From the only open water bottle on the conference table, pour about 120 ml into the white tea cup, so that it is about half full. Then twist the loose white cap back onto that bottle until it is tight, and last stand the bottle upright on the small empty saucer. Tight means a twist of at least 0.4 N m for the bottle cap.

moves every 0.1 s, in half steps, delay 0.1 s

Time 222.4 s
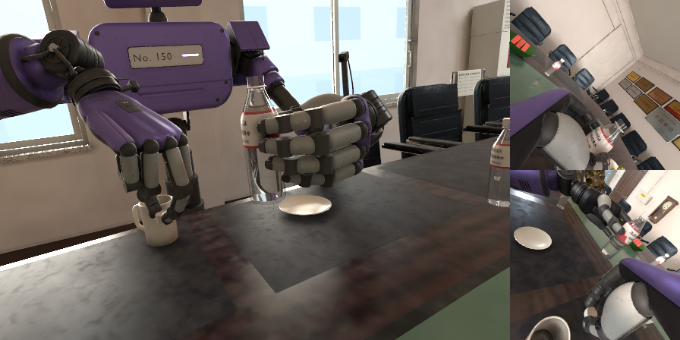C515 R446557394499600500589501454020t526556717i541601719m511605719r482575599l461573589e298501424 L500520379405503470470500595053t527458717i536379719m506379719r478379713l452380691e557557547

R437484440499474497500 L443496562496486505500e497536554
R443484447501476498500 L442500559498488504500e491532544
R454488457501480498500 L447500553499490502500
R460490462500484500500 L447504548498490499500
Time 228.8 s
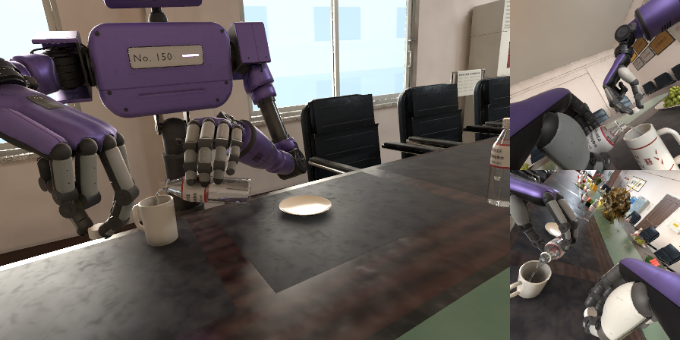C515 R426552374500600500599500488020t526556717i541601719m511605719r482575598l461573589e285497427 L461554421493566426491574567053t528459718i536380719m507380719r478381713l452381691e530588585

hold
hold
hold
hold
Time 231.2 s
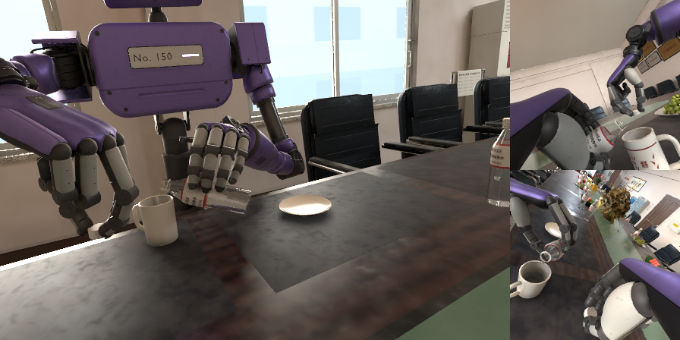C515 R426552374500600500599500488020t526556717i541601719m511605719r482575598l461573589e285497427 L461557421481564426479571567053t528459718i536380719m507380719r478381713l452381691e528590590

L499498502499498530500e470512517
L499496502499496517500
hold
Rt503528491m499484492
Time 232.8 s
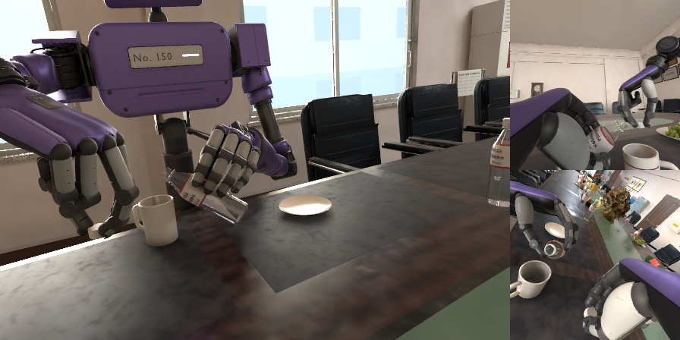C515 R426552374500600500599500488020t527556717i541601719m511604719r482575598l461573589e285497427 L462555421462554425457561566053t528459718i536380719m507380719r478381713l452381691e521593597

R520472523500494500500 L514484502498498534500e479506508
R534456536500490500500 L514484502498498534500e474508508
R544444549498486499500 L514482504498498534500e471508506
R549438556499484502500 L512482503498498532500e467506505
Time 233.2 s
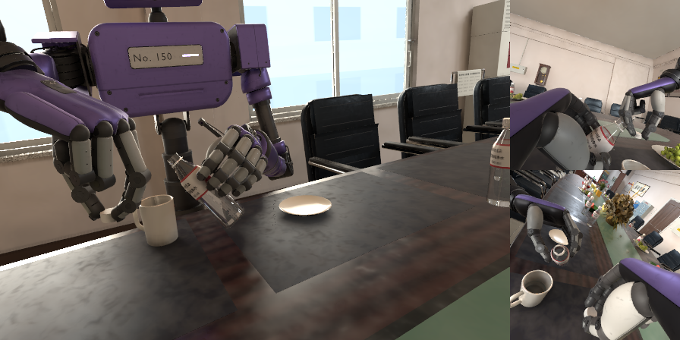C515 R432545379501600500600499494020t527556717i541601719m511604719r482575598l461573589e288495426 L464551421448541425443548566053t528459718i536380719m507380719r478381713l452381691e518594602

R554434556499484502500 L512484503498498532500e465506504
R554434556500482500500 L513484501498498534500e462506502
R553436557502482501500 L511488501499498535500e462506502
R552434555502484501500 L510494498499498535500e458506500
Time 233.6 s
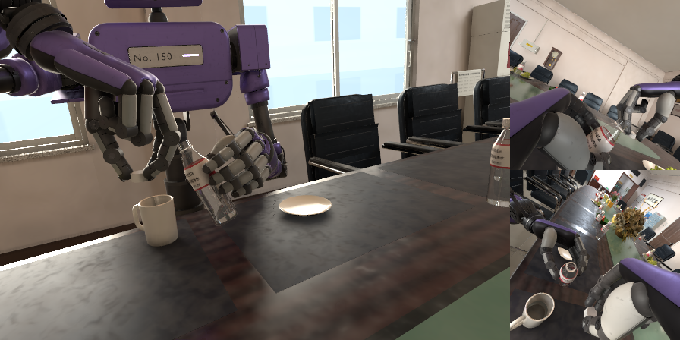C515 R443532391500600499600500507020t527556717i541601719m511604718r482575598l461573589e298490422 L466547421439524425432532566053t528459718i536380719m507380719r478381713l452381691e512595606

R554432556501484498500 L513502495498496534500e456506500
R553434557501484498500 L511512494498498532500
R553438557501484498500 L510518493500498529500
R556454559501482498500e578482489 L511526494500498520500
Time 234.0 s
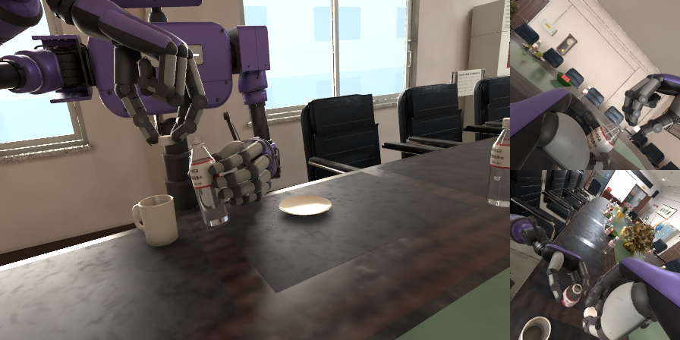C515 R455518403500600499598500520020t527556717i541601719m511604718r482575598l461573589e311484419 L468548419434506425426514566053t528459718i536380719m507380719r478381713l452381691e505596608

R556478561502480501500 L510536498500498509500
R547516550500482500500 L509534500
R535546538501486498500 L504522502
R519548526502492496500 L499508502503498499500
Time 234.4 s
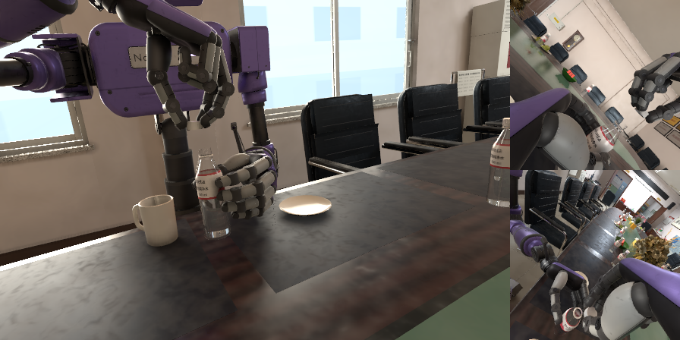C515 R466517415499600499594502534020t527556717i541601719m511604718r482575598l461573589e325481417 L471555418434501425425509566052t528459718i536380719m507380719r478381713l452381691e502596611

R510530516502496496500
R505512509501498498500
hold
L497498501
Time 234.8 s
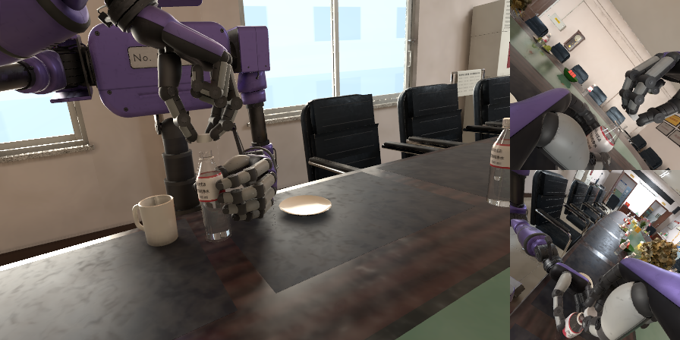C515 R469523418499600500593501537020t527556717i541601719m511604718r482575598l461573589e328486418 L471555418435502424425508565052t528459718i536380719m507380719r478381713l452381691e501597612

R497498501501500498500
hold
R498500504
R497512505
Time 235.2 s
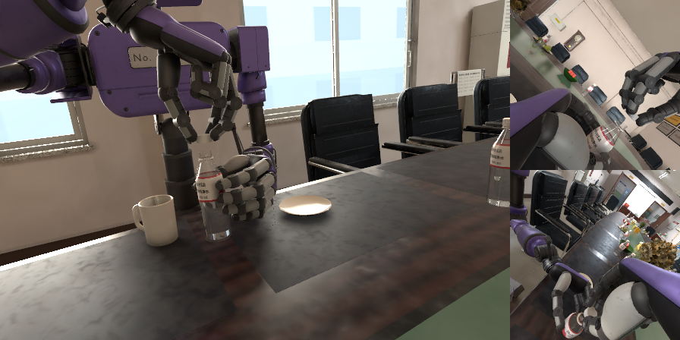C515 R469523418500600500593500537020t527556717i541601719m511604718r482575598l461573589e327486418 L471556418435502424425508565052t528459718i536380719m507380719r478381713l452381691e501597611

R496524505
R497524503
R497516503
R498512504
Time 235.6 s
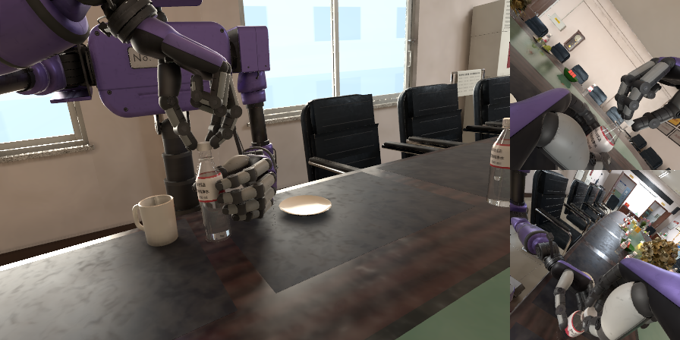C515 R468527418500600500593500537020t527556717i541601719m511604718r482575598l461573589e326489418 L471556418435502424425508565052t528459718i536380719m507380719r478381713l452381691e501597611

R501510503
R501506503e513504500 Lt502469492i500517496m501508497l500501500
hold
hold
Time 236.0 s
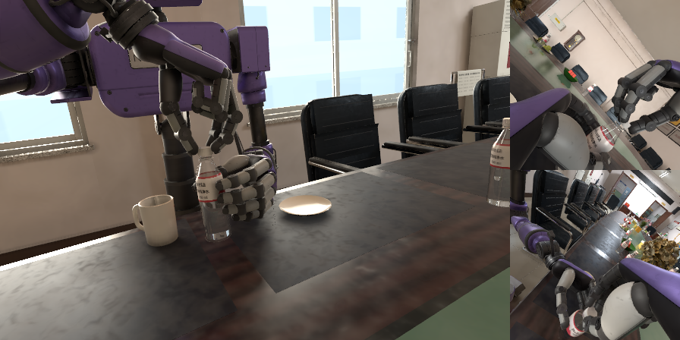C515 R468530418500600500593500537020t527556717i541601719m511604718r482575598l461573589e326490418 L471556418435502424425508565052t528458718i537380719m507380719r478381713l452382691e501597611

hold
R499500502
R499502502t501528491m499485493
R498504504
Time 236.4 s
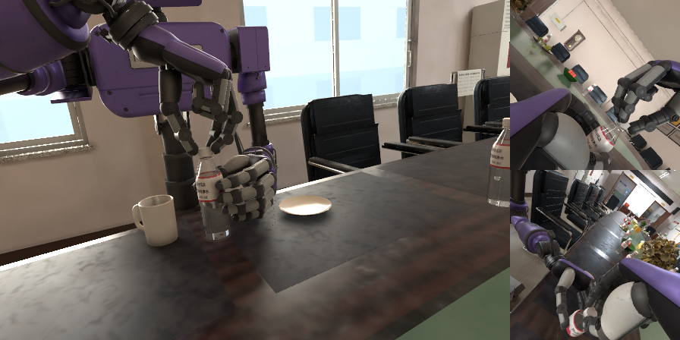C515 R468530418500600500593500537020t527556718i541601719m511604718r482575598l461573589e325490418 L471556418435502424425508565052t529459718i537380719m507380719r478381713l452382691e501597611

R498504504500504500500
R499504502500518500500
R499504502499534502500
R499504502499548502500
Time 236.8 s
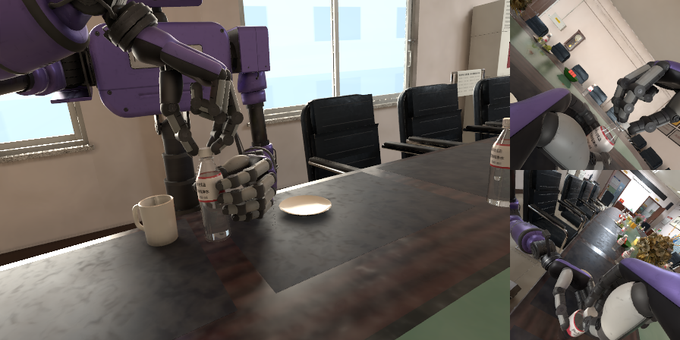C515 R468530418500600500596500528020t526556717i541600719m511604718r482575598l461573589e324490418 L471556418435502424425508565052t529458718i537380719m507380719r478381713l452382691e501597611

R499504502500558500500e481510502
R498504504498562499500
R498504504498562499500
R501504503498560499500
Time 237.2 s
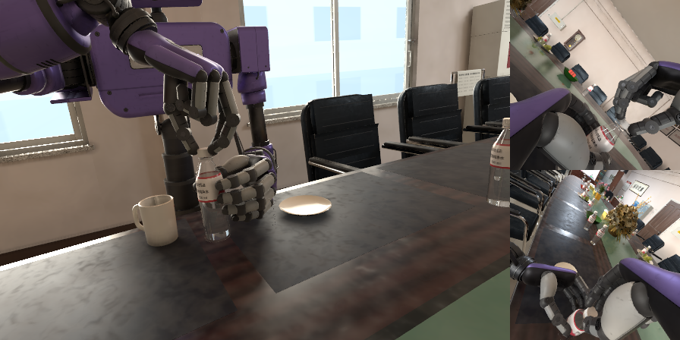C515 R468530418500600500598500483020t526555717i541600719m511604718r482575598l461573589e318488418 L470556418435502424425508565052t529458718i537380719m507380719r478381713l452382691e501597611

R501504503499560502500
R501504503498562504500
R503504503498564504500
R501504503499570506500
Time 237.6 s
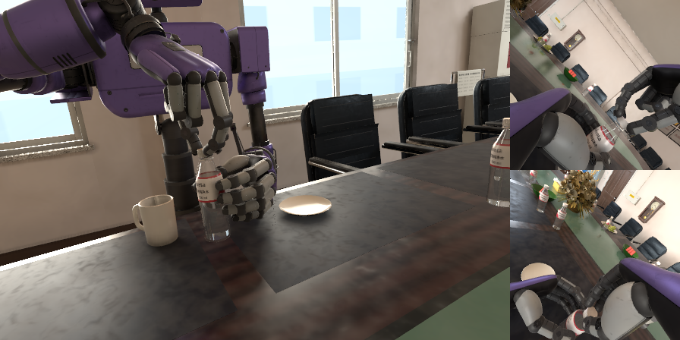C515 R469531418503600501578498438020t526555717i541600719m511604718r482575598l461573589e322487418 L470556418435502424425508565052t529458718i537380719m507380719r478381713l452382691e501597611

R501504503499574506500t503529491m499486494
R504504502498578508500
R503504503500584509500e634490511
R503504503500578509500e625484516
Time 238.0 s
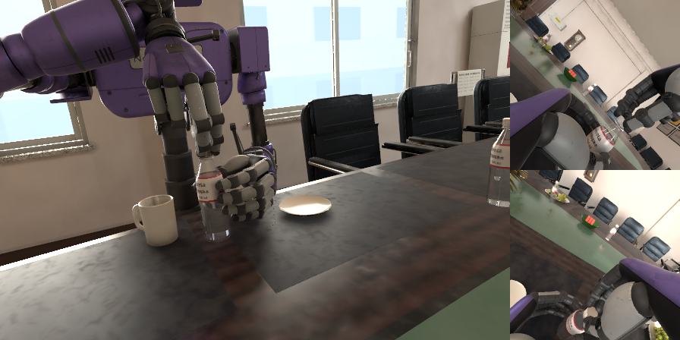C515 R469531417504600501529500404020t526555717i541600719m511604718r482575598l461573589e339486418 L470556418435502424425508565052t529458718i537380719m507380719r478381713l452382691e501597611

R503504503499562511500e598444512
R501504503499550511500e573400509 L499496502498500499500
R501504503500548509500e562384513
R499502502501556507500e571382524
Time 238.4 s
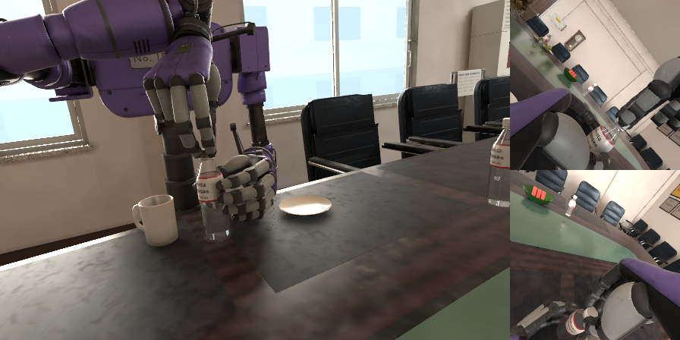C515 R469531417502600499480500402020t526556717i541600719m511604718r482575598l461573589e358474420 L471556418435502424424508565052t529458718i537380719m507380719r478382713l452382691e500597611

R497502501502566505500e575390532 Le510500483
R497504501503572503500e580402541
R496504500505580504500e587418549
R496502500505582504500e589444550
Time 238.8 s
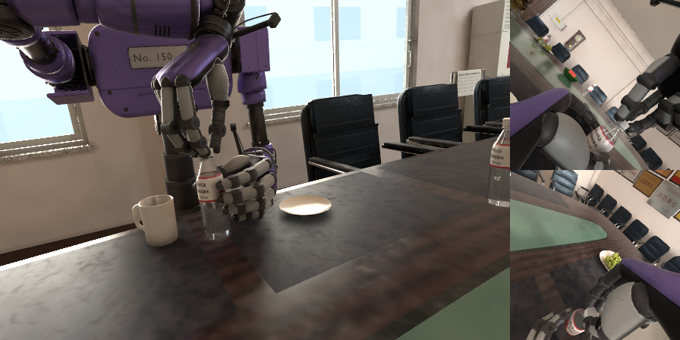C515 R469531417502600499433500426020t526556717i541600719m511604718r482575598l461573589e372449426 L471556418435502424425508565052t529459718i537380719m507380719r478382713l452382691e501597611

R498502499503572503500e577466544
R497502501503558503500e561486535
R497502501502544501500e548500524
R499504502502528501500e535510516
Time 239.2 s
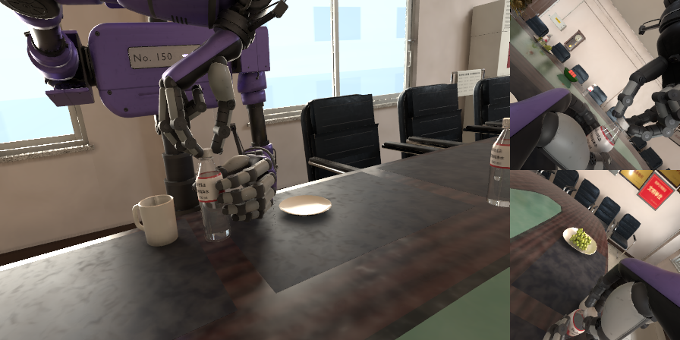C515 R468531416500600500404500471020t526556717i541600719m511604718r482575598l461573589e386437435 L471556418435502424425508565052t529459718i537380719m507380719r478382712l452382691e501597611

R499502502502512501500
hold
hold
R498500504500500500500t502516496i499493498m500492497
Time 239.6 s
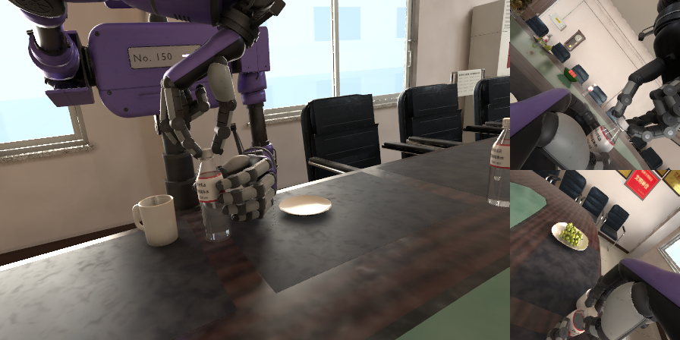C515 R469531416500600500402500480020t526556717i541600719m511605718r482575598l461573589e388436437 L471556418435502424425508565052t529458718i537380719m507380719r478382712l452382691e501597611

R499498502t500501500i500499500m500499500l500500501e521510507
Rt500499500i500501500m500501500l500500501
Rt500498500i500503500m500502500l501500500
R498500504t500497499i500504499m500503499l501500500 L497498503
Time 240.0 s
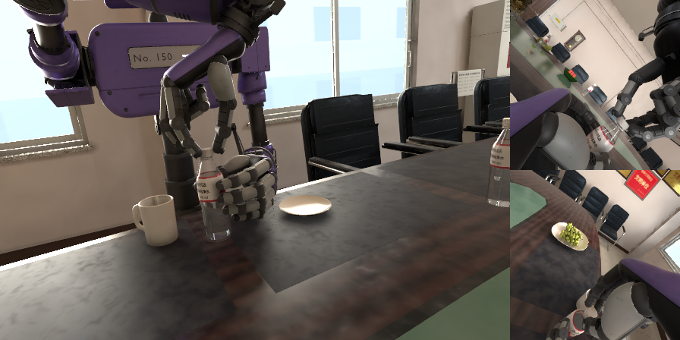C515 R469531416500600500402500480024t525553718i542602719m511606719r482575598l461573590e389434438 L471556418435502424424508565052t529458718i537380719m507380719r478382712l452382691e501597611

R498502504t500494500i500511500m500507500r500499503l501499502
R499510506t501492500i500513500m500512500r500495506l501497506
R498518508499498502500t501496501i500510501m500509501r500496511l500499506
R499514506499484502500t501499500m500503500r500499507l501499506e507532494
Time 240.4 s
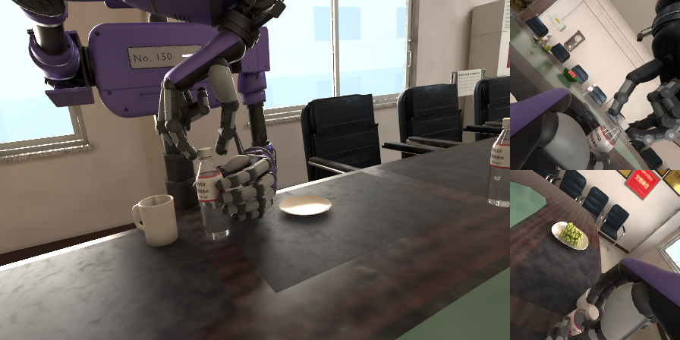C515 R469532417499600500402500480043t526546718i542614719m511617719r483572603l461571594e389435438 L470556418435502424425508565052t529458718i537380719m507380719r478382713l452382691e501597611

R500502504500468500500m500499500r500500504l501500505e496512494
R498496504501452498500r500500504e490460508
R500494504498438499500l500500503e484426521
R498494504498428499500r500500504l500500503e469438510
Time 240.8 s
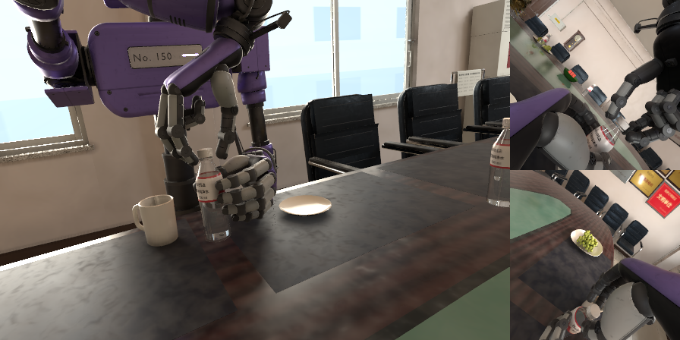C515 R469534417499600501412500452044t526547718i542617719m511617719r483571611l462570600e386431438 L470556418435502424425509565052t529458718i537380719m507380719r478382713l452382691e501597611

R497492503500422500500r500500504l501499502
R497494503500420500500l501499502e434496472
R497496503501422498500
R498496504501422498500l501499501
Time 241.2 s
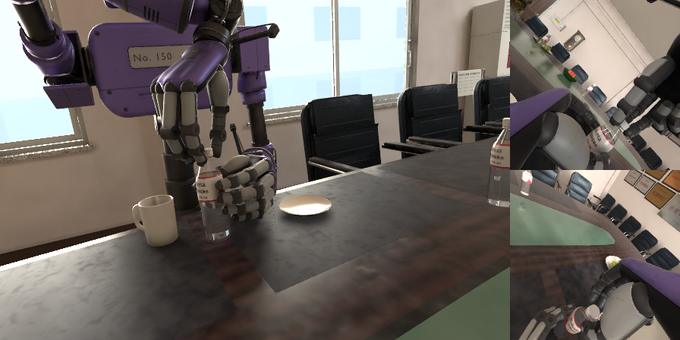C515 R469534417498600500457499410044t526547718i542617719m511617719r483571615l462569603e374420437 L470556418435502424425509565052t529458718i537380719m507380719r478381713l452382691e501597611

R498496504499424497500l501499501e409506469
R498496504500434496500
R498496504502444496500e420518474
R497496503502456496500
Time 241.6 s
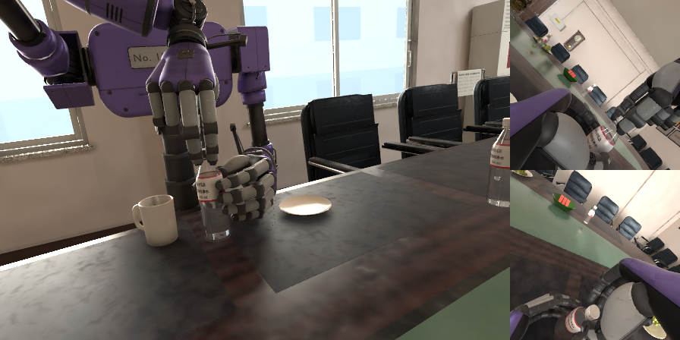C515 R469534417498600499512499401044t526547718i542617719m511617719r483571616l463568604e355418432 L471556418435502424425509565052t529458718i537380719m507380719r478381713l452382691e501597611

R497496503501470494500 Lt500469493m500508498r501503499
R498496504501484494500
hold
R499496502501502498500
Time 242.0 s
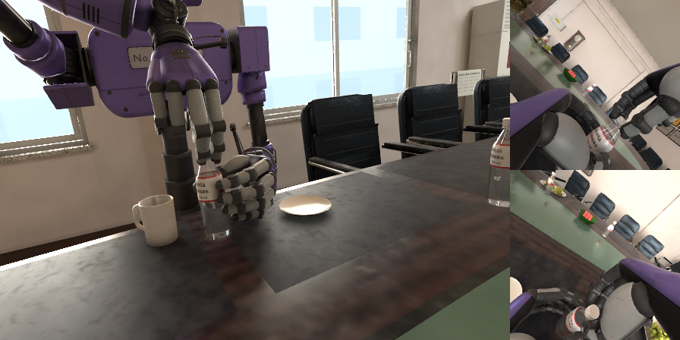C515 R468534417499600498533499406044t526547718i542617719m511617719r483571616l463568604e343419429 L470556418435502424425508565052t529458718i537380719m507380719r478381712l452382691e501597611

hold
R499498502t500504500i500495500m500497500
Rt500505500m500496500
Ri500494500m500496500
